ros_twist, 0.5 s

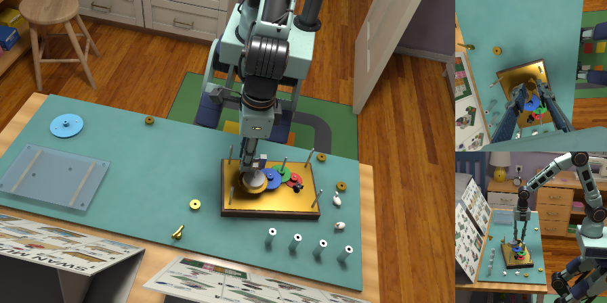R 471 46 112, 2 0 -100, -98 -21 -2, 29. Base. Camera 980 57 772, -61 -7 -79, -22 97 9

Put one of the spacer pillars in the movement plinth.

twist: {linear: {x: 0.051, y: 0.033, z: 0.089}, angular: {x: 0.00, y: 0.01, z: 0.00}}
gripper: {position: 0.029}
cmd_vel: {linear: {x: 0.000, y: 0.000}, angular: {z: 0.000}}
